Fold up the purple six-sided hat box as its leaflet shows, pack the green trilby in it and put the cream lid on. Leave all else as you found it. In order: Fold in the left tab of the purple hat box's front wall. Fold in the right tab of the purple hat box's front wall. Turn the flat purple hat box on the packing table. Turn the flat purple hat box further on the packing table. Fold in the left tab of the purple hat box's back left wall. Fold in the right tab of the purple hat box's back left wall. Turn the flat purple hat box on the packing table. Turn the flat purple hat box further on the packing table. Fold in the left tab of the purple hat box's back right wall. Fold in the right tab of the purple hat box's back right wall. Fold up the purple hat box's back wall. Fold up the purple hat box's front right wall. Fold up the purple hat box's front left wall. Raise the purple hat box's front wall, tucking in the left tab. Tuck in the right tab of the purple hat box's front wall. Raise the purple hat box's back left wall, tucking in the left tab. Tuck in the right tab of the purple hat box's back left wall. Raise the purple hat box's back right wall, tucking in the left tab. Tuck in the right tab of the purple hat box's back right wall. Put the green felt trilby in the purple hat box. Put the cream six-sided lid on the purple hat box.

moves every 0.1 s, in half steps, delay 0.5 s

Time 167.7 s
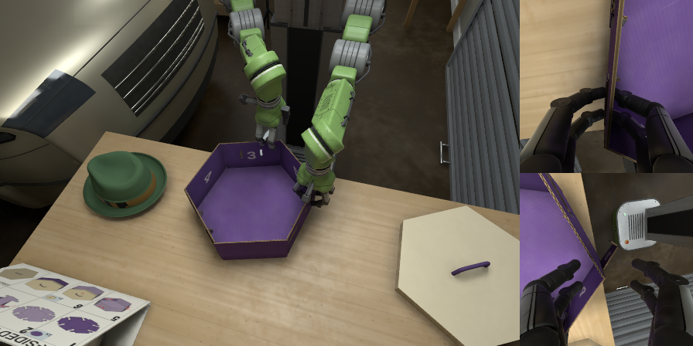C556 R495673406506599515539484591073t519455647i518545647m482545647r482454647e478629471 L521692361500600500410499544000t518509643i518493642m482492643r482508643e547634434

R501528502t500516497i500477496m500477496r500523496 L501490504t500502500i500498500m500498500r500502500
R501510502t500525494i500464489m500464489r500536489 L501454504t500511502i500487502m500488502r500512502
Rt500522493i500466487m500468487r500532487 L501416504t500517503i500481504m500481503r500522503
R499498504t500493502i500513503m500515504r500485504 L504400505t500521502i500477503m500478502r500524502
R499498504500500500500t500492504i500524508m500519507r500477509 L514410513500498500500t500519501i500478502m500479502r500522501
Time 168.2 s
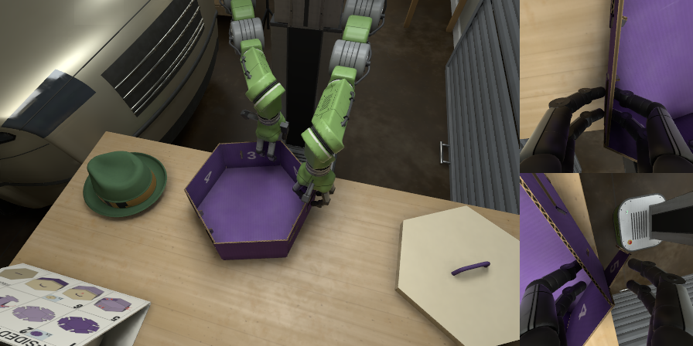C556 R495690406506599514542484589061t519461647i518539646m482539647r482461647e477637472 L521692361500600500410500544005t518512644i518491643m482489643r482510643e547634434

R497498503500494500500t499490504i500529508m500523506r500476508 L540440530502490501500t500513500m500486501r500516500
R496498501500486500500t500500501i500509502m500505502r500494502e499500496 L566472548503482503500r500507500e537488543
R496500501500484500500t500504499i500497499m500497499e501504496 L581494558503478503500m500497500r500501500e544496558
R496498501500484500500t500505499i500495499m500496499r500503500 L588502562503478503500
R496500501500484500500t500505500i500494499m500494500r500504500 L589506564503476503500i500499500m500499500
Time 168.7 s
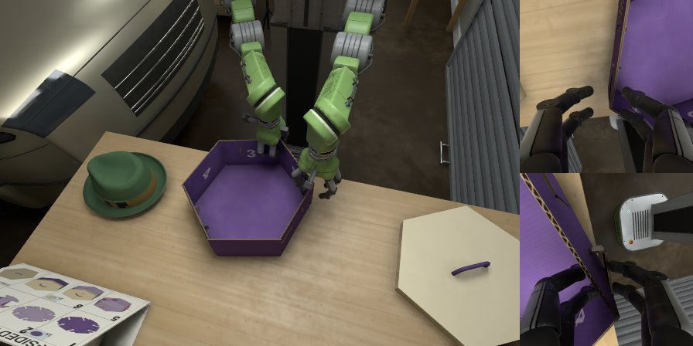C556 R495692406506599514541485590027t519474645i518517643m482519644r482484643e477640473 L522676361499600499410500544046t518532646i518470646m482469646r482533646e547628434

R496498499500482500500t500505500i500494500m500495500r500505500 L587506563505476503500
R494498500500484500500t500504500m500495500r500505500 L581508558505476503500e531522551
R494498500500484500500t500504499i500494499m500495499r500505499e501486496 L573514552503476503500e525534545
R496500499500484500500t500514494i500479492m500480492r500520492 L553518539503472503500
R497498497498484501500t500519492i500472488m500472488r500527488 L530520525503468503500
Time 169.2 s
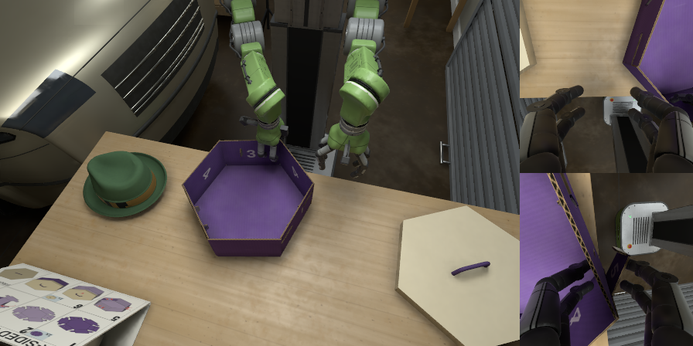C556 R494692406505599515530484594042t518473647i518531647m482528647r482473647e477640472 L541670374495600499404496528067t518542646i518459647m482459647r482543646e557626447

R498500499498486501500t500525487i500465482m500467481r500533481 L515526515503466503500
R498498499500486500500t500517492i500481492m500479489r500520490 L507524509501464504500
R498498499500486500500t500516491i500485493m500475485r500523486 L504526505499464504500
R498498499500486500500t500511494i500489495m500479488r500520489 L501528504499464504500
R498498499501484502500t500514492i500483492m500475485r500524485 L501530504499464504500
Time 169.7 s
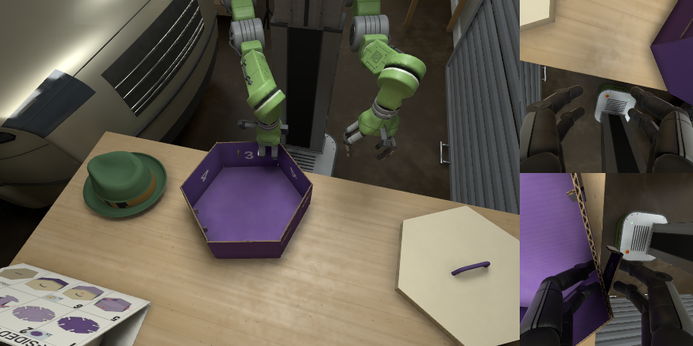C556 R493692405502599516515484598017t518484644i518517644m482513643r482488643e477637471 L559673387491600499400491504067t518542646i518458647m482459647r482542646e565633461

R498498499501486502500t500517490i500479489m500471481r500528481 L501526502499466504500
R500498500500492500500t500518489i500477487m500469479r500530479 L499516502499478502500
Ri500478488
R499500504500498500500
hold
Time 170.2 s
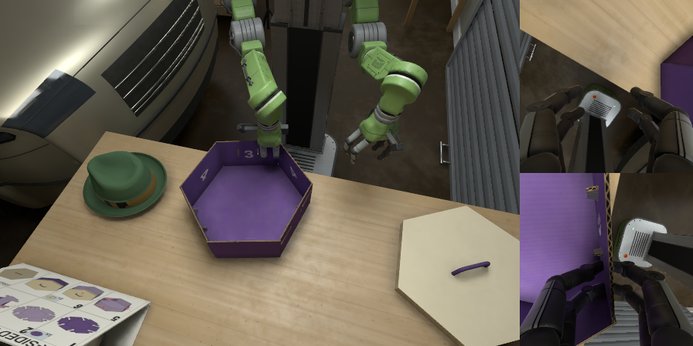C556 R492692404500599515502485599001t518491642i518508641m482509641r482493641e478636470 L560681388488599496405487471067t518542646i518458647m482459647r482542646e566640464

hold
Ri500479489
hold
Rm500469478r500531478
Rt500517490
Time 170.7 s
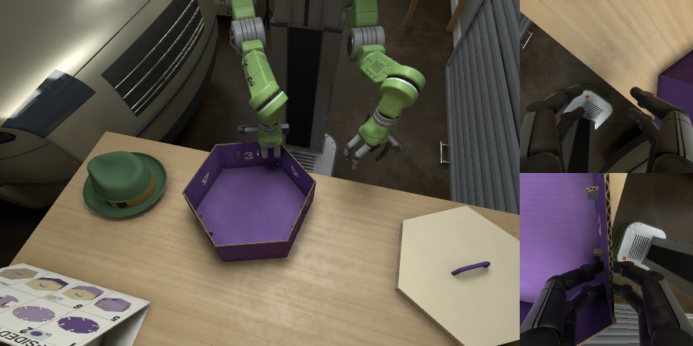C556 R492692404499599515497485599000t518491642i518508641m482509641r482493640e478635470 L560684388487599494410485459067t518542646i518458647m482459647r482542646e566644466

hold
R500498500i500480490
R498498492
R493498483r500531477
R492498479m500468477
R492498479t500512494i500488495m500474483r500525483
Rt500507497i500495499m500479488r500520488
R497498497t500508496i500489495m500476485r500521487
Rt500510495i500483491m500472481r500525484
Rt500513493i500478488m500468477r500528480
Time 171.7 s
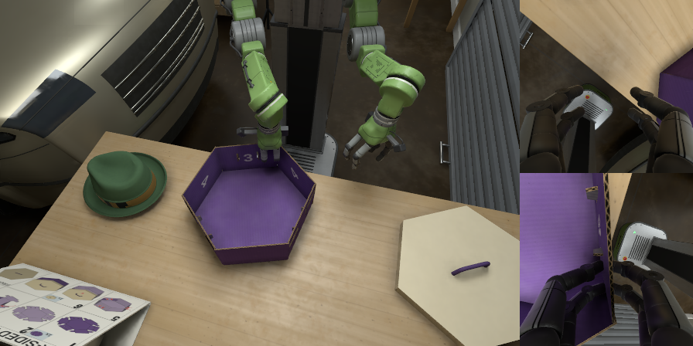C556 R491692401499599515497485599000t518491642i518508641m482509641r482493640e478635468 L560684388487599494410486459067t518542646i518458647m482459647r482542646e566644466

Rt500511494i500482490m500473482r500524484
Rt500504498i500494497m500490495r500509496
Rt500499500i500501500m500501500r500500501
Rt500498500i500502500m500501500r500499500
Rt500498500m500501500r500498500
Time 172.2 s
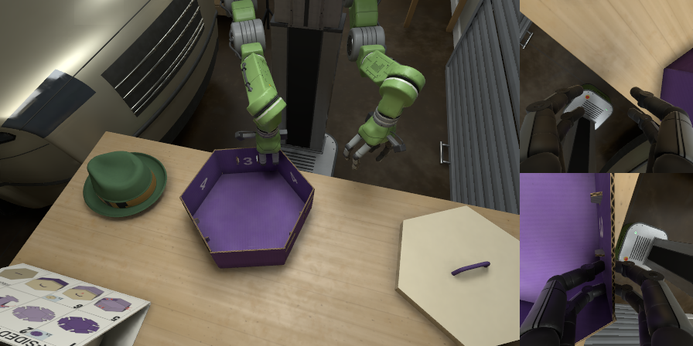C556 R491692399499599516497484599001t518493641i518509643m482509641r482493640e478634465 L560684388487599494410486459067t518542646i518458647m482459647r482542646e566644466

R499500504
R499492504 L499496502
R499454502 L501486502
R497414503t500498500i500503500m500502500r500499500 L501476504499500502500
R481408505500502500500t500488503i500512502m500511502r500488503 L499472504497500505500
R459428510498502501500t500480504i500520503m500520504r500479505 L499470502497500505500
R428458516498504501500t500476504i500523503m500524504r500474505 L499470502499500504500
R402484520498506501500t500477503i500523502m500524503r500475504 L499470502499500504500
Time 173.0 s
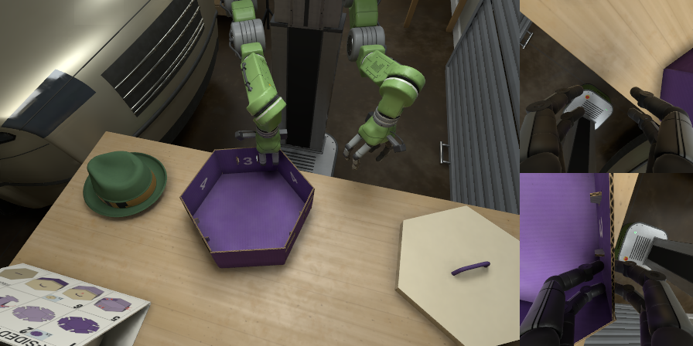C556 R491692399499599516497484599006t518490641i518511643m482512642r482491640e478634465 L560684388487599494410486459067t518542646i518458647m482459647r482542646e566644466

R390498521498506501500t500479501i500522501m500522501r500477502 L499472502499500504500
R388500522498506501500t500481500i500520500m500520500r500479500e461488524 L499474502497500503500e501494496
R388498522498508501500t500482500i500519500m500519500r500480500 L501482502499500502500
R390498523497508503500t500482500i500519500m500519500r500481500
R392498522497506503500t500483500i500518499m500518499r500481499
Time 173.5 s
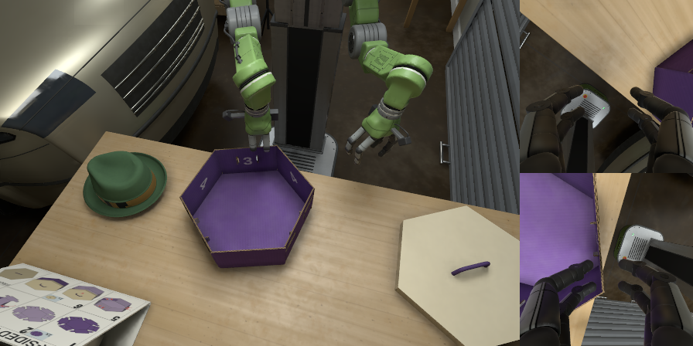C556 R482674400499599514499486599043t518470645i518529646m482529646r482472645e475624468 L560677388483598492410482460067t518542646i518458647m482459647r482542646e566641465

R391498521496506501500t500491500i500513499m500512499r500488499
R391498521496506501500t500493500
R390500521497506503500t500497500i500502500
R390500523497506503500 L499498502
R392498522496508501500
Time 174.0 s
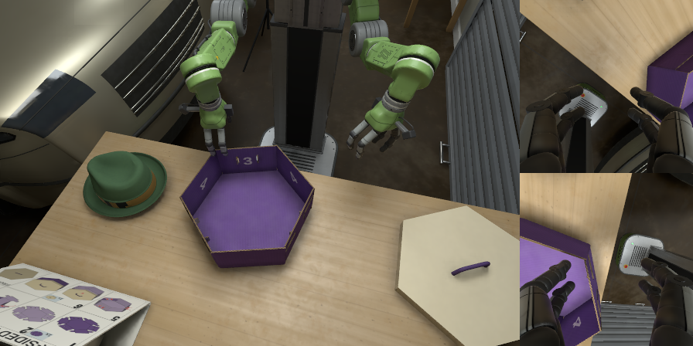C556 R453673405500599511505489599107t518438647i518561647m482562647r482438647e464623474 L560672388481598491411479460067t518542646i518458647m482459647r482542646e567640465

R391496521496508501500
R391496521497506503500
R392498522497506503500
R391498521495506504500
R391498521494506502500
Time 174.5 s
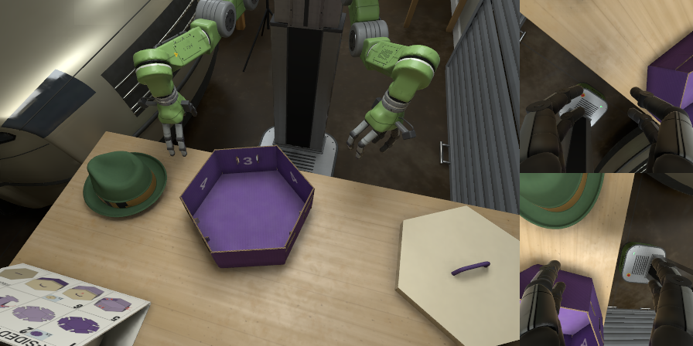C556 R423673410501600508511492599126t518425647i518574646m482574646r482426646e454623475 L560672388481598492411479460067t518542646i518458647m482459647r482542646e567640465

R391498521497508503500
R391498521497508503500
R393498520495506504500
R391496521495506504500
R400496520495506504500
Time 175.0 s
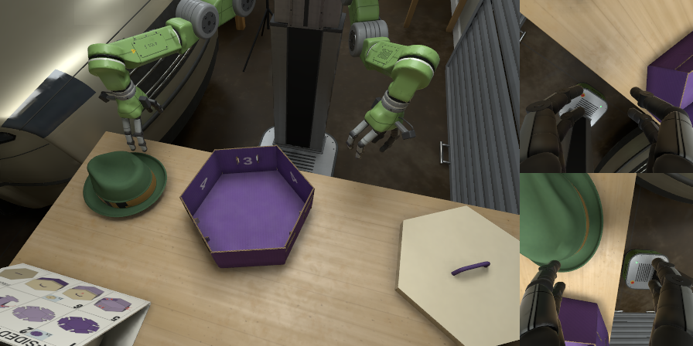C556 R394673415501600505517495598126t518426647i518574646m482574646r482426646e441621473 L560672388481598492411479460067t518542646i518458647m482459647r482542646e567640465

R439496513
R481498505
hold
hold
hold
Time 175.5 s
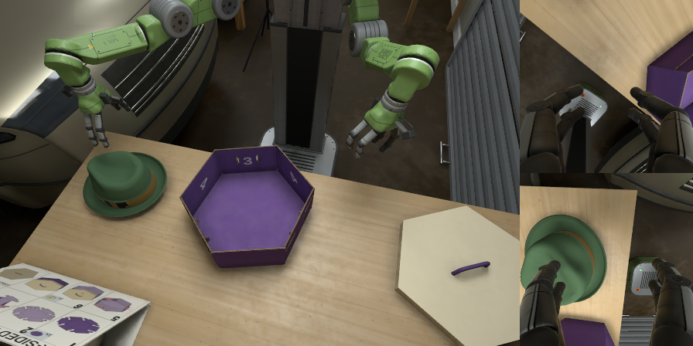C556 R365673420501600502523498597126t518426647i518574646m482574646r482426646e423616470 L560672388481598492411479460067t518542646i518458647m482459647r482542646e567640465

hold
R504500499 L502500501
hold
R504500501
R504498501 L502500501
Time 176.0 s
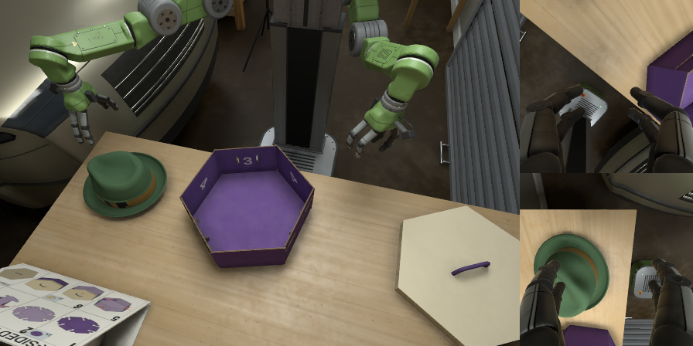C556 R356673422499600500525500597126t518426647i518574646m482574646r482426646e418614470 L560672388481598492411479460067t518542646i518458647m482459647r482542646e567640465

hold
hold
B503502500
B511508500
B523518500
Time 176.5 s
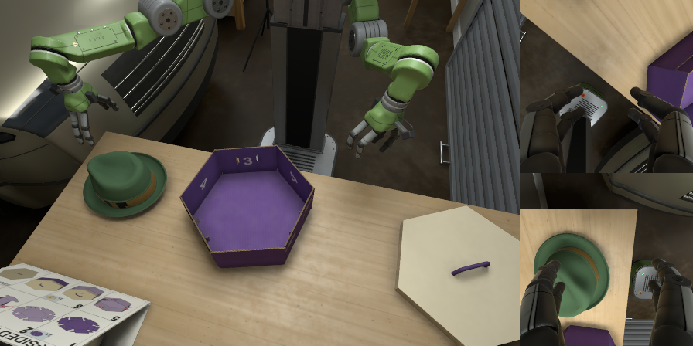C556 R357673421499600500525500597126t518426647i518574646m482574646r482426646e418614469 L560672388481598492411479460067t518542646i518458647m482459647r482542646e567640465

B533527500
L509508487 B540533500
B543535501
B541533501
B533527500
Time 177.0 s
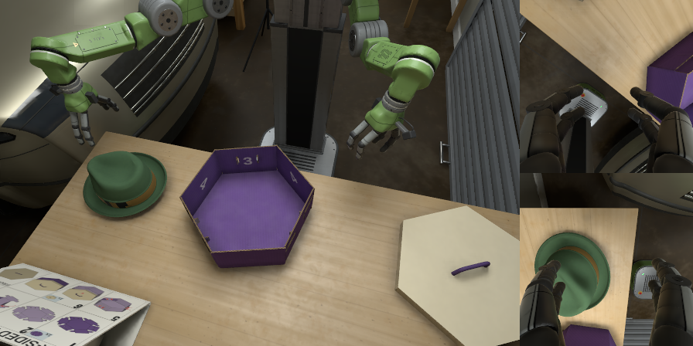C556 R357673420500600500525501597126t518426647i518574646m482574646r482426646e419614467 L560671387481598491411479460067t518542646i518458647m482459647r482542646e567640463

B521518500
B509508500
hold
hold
hold
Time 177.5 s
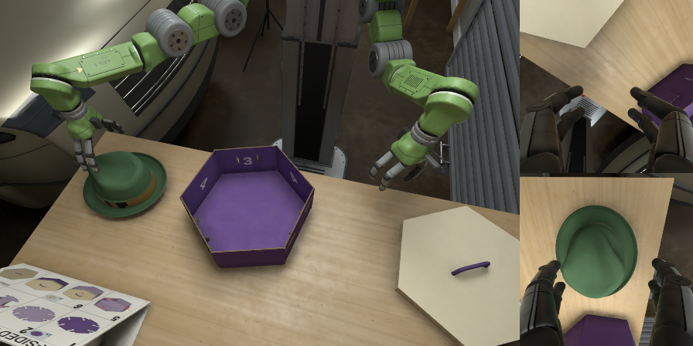C556 R369673393499600501524500597126t518426647i518574646m482574646r482426646e429614443 L572673361480598492411479459067t518542646i518458647m482459647r482542646e578640438

hold
hold
hold
hold
hold
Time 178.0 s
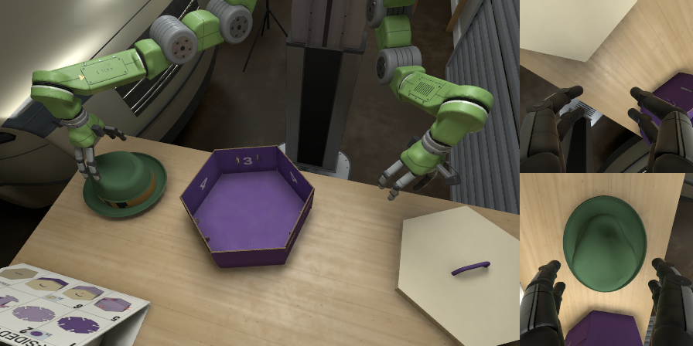C556 R371673390499600500525501597126t518426647i518574646m482574646r482426646e432614437 L574672357481598491411479460067t518542646i518458647m482459647r482542646e581640433

hold
hold
Rt500496497i500505498m500505498r500495498
Rt500487492i500514493m500514493r500486493
Rt500479486i500522487m500523487r500477487
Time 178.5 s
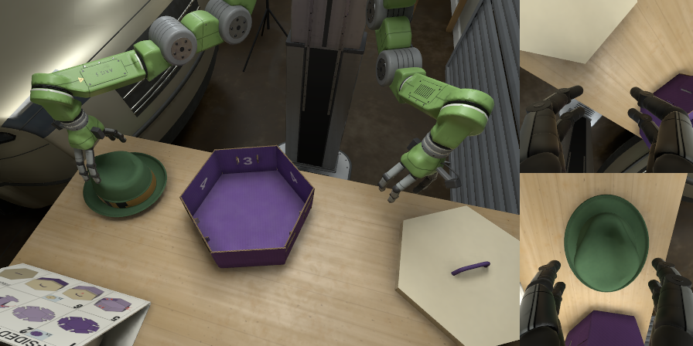C556 R371673388499600500525500597126t518426647i518574646m482574646r482426646e432614436 L575672355481598492411479459067t518542646i518458647m482459647r482542646e581640432

Rt500479484i500523485m500523485r500477485
Rt500486488i500516488m500515488r500485488
hold
Rm500503497r500497497
Ri500501499
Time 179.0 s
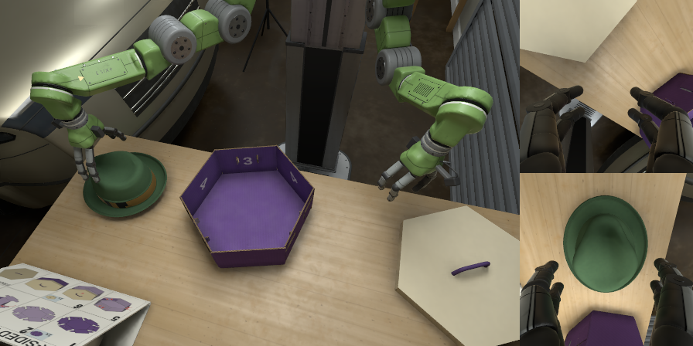C556 R371673388499600500525500597126t518420644i518579644m482579644r482421644e432614437 L574672355481598492411479460067t518542646i518458647m482459647r482542646e581640432

R502504499t500503502i500497502m500496502r500503502
R502536499t500505504i500494504m500494504r500506504
R500568500m500494503
R501576502500502500500t500505504i500495503m500497502r500504502
R498564501t500502501m500495503r500504502
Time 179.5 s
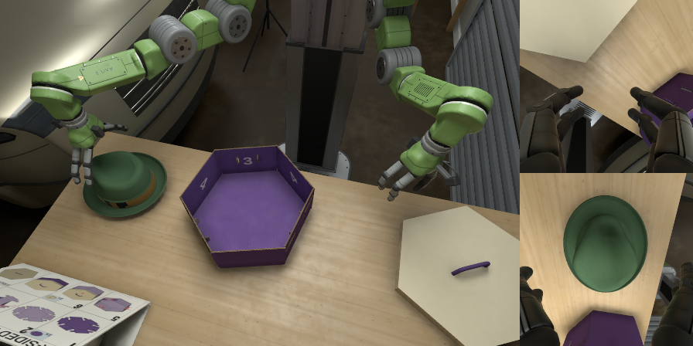C556 R371673389499600500525500597126t518399627i518602629m482601630r482400630e432614437 L574672356481598491411479460067t518542646i518458647m482459647r482542646e581640432

R501558502t500502501i500499500m500499500r500501500
R502552501t500502501i500498501m500497502r500502501
R502530501t500503503i500495503m500495503r500505503
Rt500500501i500499500m500502499r500499500
Ri500501499
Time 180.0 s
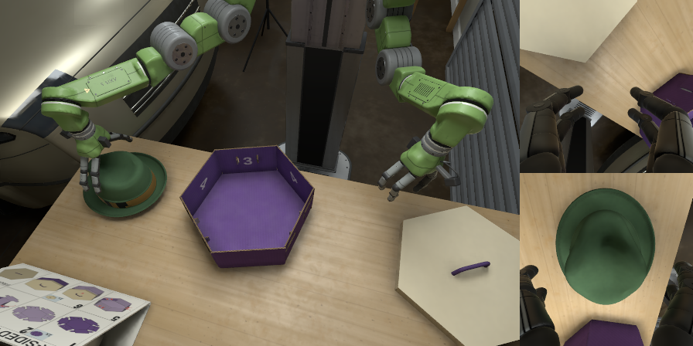C556 R371685388500600501525499597126t518404631i518596633m482595633r482405633e431619436 L574672355481598492411479460067t518542646i518458647m482459647r482542646e581640432

Rt500502501i500498501m500497502r500503502
Rt500508506i500492506m500490507r500510507
R502498501t500512509i500488509m500489508r500510507
Rt500511508i500488508m500488508r500511507
Rt500511507i500487508m500487507r500514507
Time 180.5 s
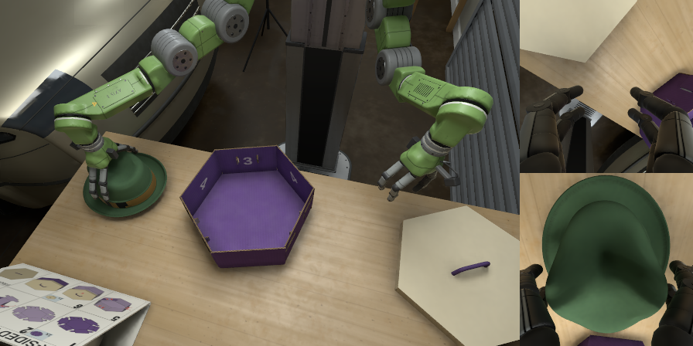C556 R371696388500600500526500597126t518407634i518592635m482590636r482409635e431623436 L574672355481598492411479460067t518542646i518458647m482459647r482542646e581640432

Rt500510505i500487505m500485506r500514506
Rt500509503i500489503m500499500r500501500
Rt500507501i500496501
Rt500494497i500495501r500498499
Rt500496499i500493503m500494503r500505503
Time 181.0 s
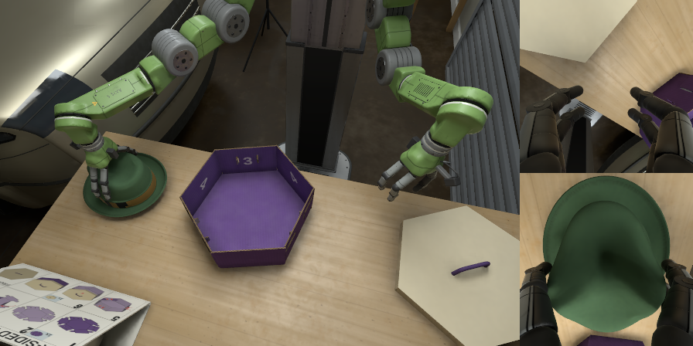C556 R371696388499600500525500597126t518418642i518583642m482584641r482415641e431623436 L574672355481598492411479460067t518542646i518458647m482459647r482542646e581640432

Rt500500501i500489504m500490505r500509505
Rt500505502i500489503m500490505r500510505
Rm500491504
hold
Rr500508503
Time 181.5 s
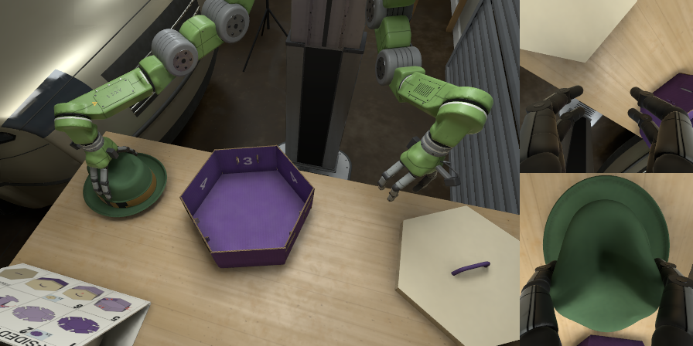C556 R371696388500600500525500597126t518425645i518573646m482583641r482417641e431623436 L574672355481598492411479460067t518542646i518458647m482459647r482542646e581640432

Rt500503501i500494501m500492503
R502496501t500503502r500508504
R502484501t500505502i500493500m500491504r500509504
R502460501
R502426501t500506503i500493501m500490505r500511505
R502402501t500505502
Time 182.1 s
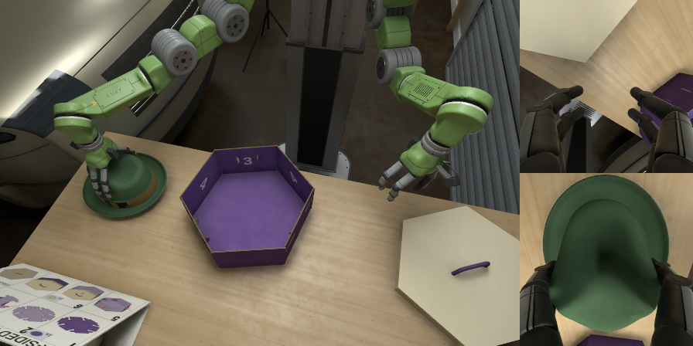C556 R371696388500600500525500597124t518425645i518565648m482578644r482421643e431623436 L574672355481598492411479460067t518542646i518458647m482459647r482542646e581640432

R505392503i500494501m500490504
R509396502t500504501i500494500r500509503
R516406498
R527418494501498498500t500504501i500494500m500493502r500508503
R543432490501496498500t500504501m500492502e519478495
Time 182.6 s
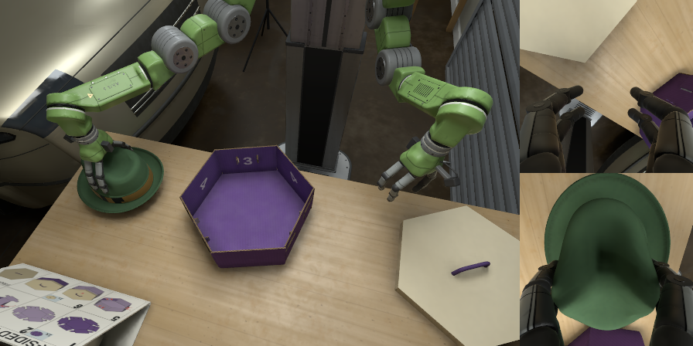C556 R371685388499600500525500597117t518428647i518561648m482575646r482425645e432621436 L574672355481598492411479459067t518542646i518458647m482459647r482542646e581640432

R558450486502496499500i500494501r500508503
R576468481500494500500t500504501
R589482477499492498500r500508502
R599492474501490498500m500494502
R602498471502492499500t500504501i500494501r500508502e556506499
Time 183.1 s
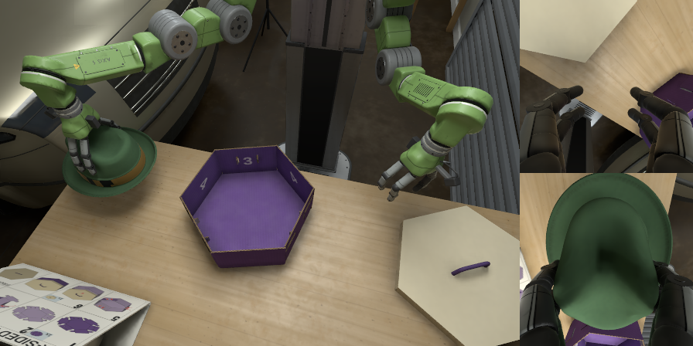C556 R375661387499600500525500597112t519431648i518559647m482570647r482428647e433610436 L574672355481598492411479460067t518542646i518458647m482459647r482542646e581640432

R604500471502492499500t500504500e554506501
R603500473501492498500m500493501e552508500
R603500473501492498500m500494501e548510499
R603500473499492498500i500496500m500496501r500505501e547508497
R604500472499490498500i500497500m500497501r500504501
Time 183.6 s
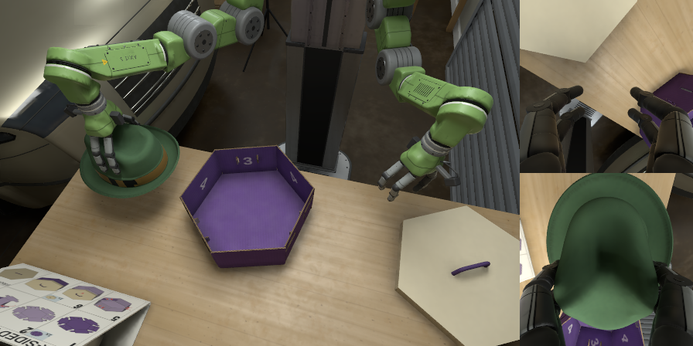C556 R396656381499600499518501598110t519432648i518558647m482569648r482430647e445611437 L574672355481598492411479459067t518542646i518458647m482459647r482542646e581640432

R603500473499490498500t500502500i500498500m500498500r500504500
R603500473501492498500r500504501
R601500474501492498500i500497500r500504501
R600498472499492498500m500497501
R601500474500492500500i500497500
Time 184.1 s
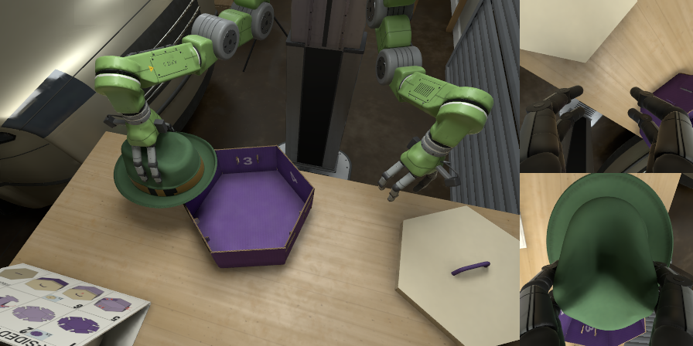C556 R423656373499600500511500599109t519433647i518557647m482568647r482430647e460614438 L575672355481598492411479459067t518542646i518458647m482459647r482542646e581639432

R601500474500492500500t500502500m500497501
R601500474499492498500
R601498474499492498500
R585498478499492498500
R545498489m500497501r500505501
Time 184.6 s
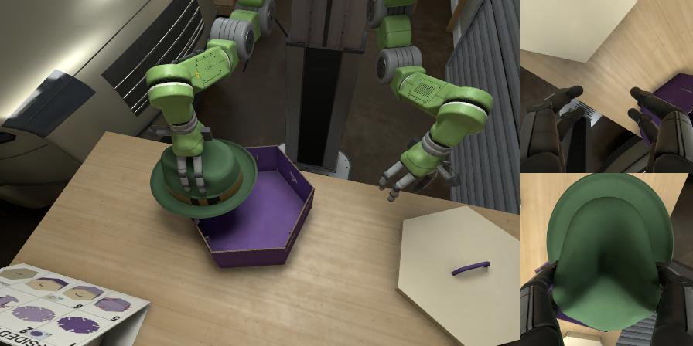C556 R450656365499600500503500600111t519432647i518559646m482569646r482428646e471616437 L575672355481598492411479459067t518542646i518458647m482459647r482542646e581639432

hold
R497500505
hold
hold
R498532499
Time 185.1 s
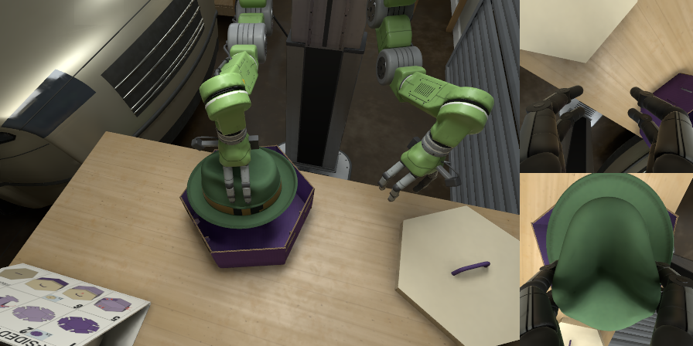C556 R475657358499600501496499600112t519432646i518560646m482570646r482428646e480616432 L575672355481598492411479459067t518542646i518458647m482459647r482542646e581639432

R496566495
R497582497500502500500
R498580499
R499580502
R499580502
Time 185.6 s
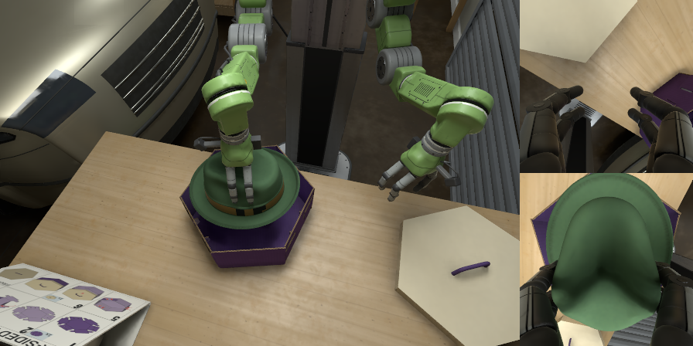C556 R475657358500600500496500600112t519432646i518560646m482570646r482428645e481617432 L575672355481598492411479460067t518542646i518458647m482459647r482542646e581639432

R499576504
R499568504
R501558502
R501546502t500502501i500497501r500505502
R501524502t500496499i500504500m500502499r500499500
